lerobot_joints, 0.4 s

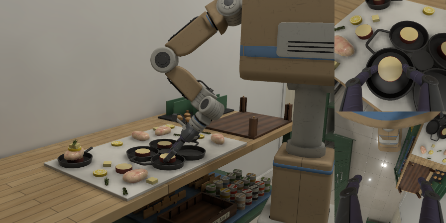R joints 158 -16 -116 78 -47 73 108, 282 29 536, 0 0 -100, 0 100 0, 126, tips 0 -74 146, 0 74 147. L joints -28 53 -65 112 -56 -97 -30, -129 452 45, -16 61 -77, 97 25 0, 52, tips 0 35 146, 0 -34 147. Torso joints 704. Base. Camera -1359 -126 544, 88 42 -24, 43 -90 0
{"right_j1.pos": 158.3, "right_j2.pos": -15.9, "right_j3.pos": -116.2, "right_j4.pos": 78.4, "right_j5.pos": -47.1, "right_j6.pos": 72.5, "right_j7.pos": 108.3, "right_grip.pos": 100, "right_thumb_x.pos": 0.0, "right_thumb_y.pos": -74.4, "right_thumb_z.pos": 146.1, "right_index_x.pos": 0.0, "right_index_y.pos": 73.6, "right_index_z.pos": 146.7, "left_j1.pos": -28.1, "left_j2.pos": 53.2, "left_j3.pos": -65.1, "left_j4.pos": 112.4, "left_j5.pos": -55.7, "left_j6.pos": -97.4, "left_j7.pos": -29.7, "left_grip.pos": 42, "left_thumb_x.pos": 0.0, "left_thumb_y.pos": 34.5, "left_thumb_z.pos": 146.1, "left_index_x.pos": 0.0, "left_index_y.pos": -34.5, "left_index_z.pos": 146.9, "t1.pos": 704.1, "forward.pos": 0.0, "left.pos": 0.0, "turn_left.pos": 0.0}

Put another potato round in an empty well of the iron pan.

{"right_j1.pos": 158.3, "right_j2.pos": -15.9, "right_j3.pos": -116.2, "right_j4.pos": 78.5, "right_j5.pos": -47.1, "right_j6.pos": 72.5, "right_j7.pos": 108.4, "right_grip.pos": 100, "right_thumb_x.pos": 0.0, "right_thumb_y.pos": -74.4, "right_thumb_z.pos": 146.1, "right_index_x.pos": 0.0, "right_index_y.pos": 73.6, "right_index_z.pos": 146.8, "left_j1.pos": -25.1, "left_j2.pos": 51.9, "left_j3.pos": -67.9, "left_j4.pos": 109.3, "left_j5.pos": -56.8, "left_j6.pos": -95.7, "left_j7.pos": -27.8, "left_grip.pos": 30, "left_thumb_x.pos": 0.0, "left_thumb_y.pos": 29.2, "left_thumb_z.pos": 145.2, "left_index_x.pos": 0.0, "left_index_y.pos": -25.2, "left_index_z.pos": 145.6, "t1.pos": 704.5, "forward.pos": 0.1, "left.pos": 0.0, "turn_left.pos": 0.0}
